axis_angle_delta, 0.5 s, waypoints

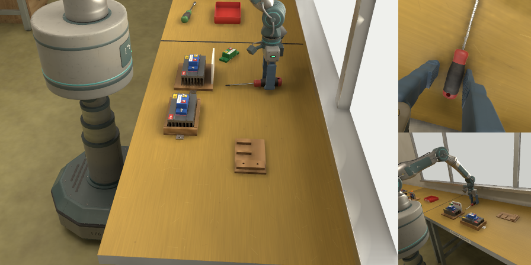R 691 -71 798, -1 0 -100, -12 99 0, 52. Base. Camera 580 -1503 1666, -8 78 -62, 100 9 -1

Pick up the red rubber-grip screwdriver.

position: 0.0 0.0 -0.4; rotation: -0.21 -0.98 0.02 0.2; gripper: 1.2
base: 0.0 0.0 0.0
